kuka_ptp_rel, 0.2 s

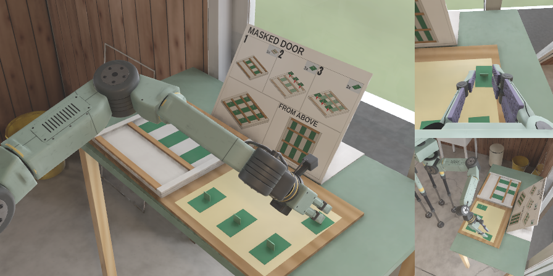R joints -23 106 100 96 118 74 -89, 876 -194 71, 67 10 -74, 15 -99 0, 34. Torso joints 617. Camera 273 -821 854, 39 72 -58, 88 -48 -1

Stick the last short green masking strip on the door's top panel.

PTP_REL {A1 1.17, A2 -2.52, A3 2.08, A4 -3.05, A5 2.22, A6 -2.11, A7 0.55}
